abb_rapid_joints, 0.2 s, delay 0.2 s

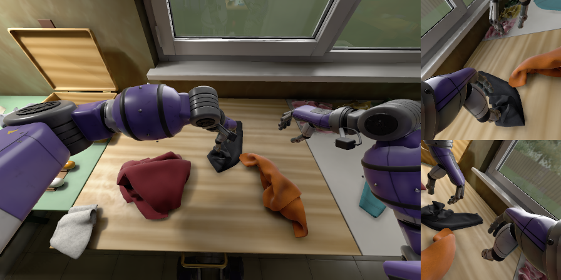R joints 32 43 8 124 58 -77 -6, 471 -263 932, 16 8 -98, 87 46 18, 40, tips 15 19 124, 21 74 126, 4 74 125, -12 75 122. L joints 98 25 -85 110 51 -72 48, 459 -46 886, -10 8 -99, -78 62 13, 45, tips 15 -17 124, 21 -76 125, 4 -77 126, -12 -77 121. Torso joints 420. Base. Head 0 53. Camera 165 0 1293, 61 0 -79, 0 -100 0
T_ROB_R: MoveAbsJ [31.8,43.1,7.8,124.1,57.6,-76.6,-5.5], vmax, fine, tool0;
T_ROB_R: g_MoveTo 40.3;
T_ROB_R: Set_thumb [15.0,19.0,124.5];
T_ROB_R: Set_index [21.3,74.3,125.5];
T_ROB_R: Set_middle [4.0,74.1,125.5];
T_ROB_R: Set_ring [-12.4,74.9,121.8];
T_ROB_L: MoveAbsJ [98.0,24.9,-85.3,109.9,50.8,-72.0,48.3], vmax, fine, tool0;
T_ROB_L: g_MoveTo 44.9;
T_ROB_L: Set_thumb [15.0,-16.9,124.2];
T_ROB_L: Set_index [21.2,-76.4,125.5];
T_ROB_L: Set_middle [3.7,-77.2,125.7];
T_ROB_L: Set_ring [-12.5,-76.9,121.3];
Set_torso [420.0];
Set_base [0.0,0.0,0.0];
Set_head [0.0,52.6];

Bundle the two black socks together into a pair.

T_ROB_R: MoveAbsJ [31.8,43.1,7.7,124.2,57.6,-76.7,-5.5], vmax, fine, tool0;
T_ROB_R: g_MoveTo 40.4;
T_ROB_R: Set_thumb [15.0,19.1,124.4];
T_ROB_R: Set_middle [4.0,73.9,125.6];
T_ROB_R: Set_ring [-12.3,74.6,121.1];
T_ROB_L: MoveAbsJ [96.9,26.5,-85.2,112.9,47.6,-71.8,51.2], vmax, fine, tool0;
T_ROB_L: g_MoveTo 45.1;
T_ROB_L: Set_thumb [15.2,-16.9,124.2];
T_ROB_L: Set_ring [-12.4,-77.0,121.3];
Set_base [-0.2,0.2,0.0];
